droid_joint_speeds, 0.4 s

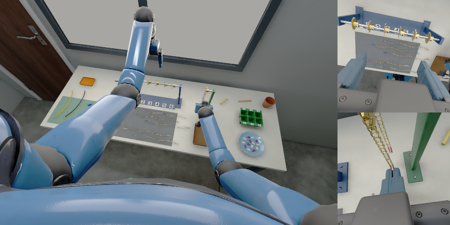R joints -15 17 58 -19 -33 27, 663 -96 74, 71 1 -71, 1 -100 0, 1. L joints 0 49 66 0 -115 0, 683 216 353, 0 0 -100, 0 -100 0, 94. Torso joints 819. Camera 96 12 928, 49 9 -87, 18 -98 0

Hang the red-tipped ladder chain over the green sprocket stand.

[0.00, 0.00, 0.00, 0.00, 0.00, 0.00, 0.68, 0.00, 0.00, 0.00, 0.00, 0.00, 0.00, 0.00, 0.000]
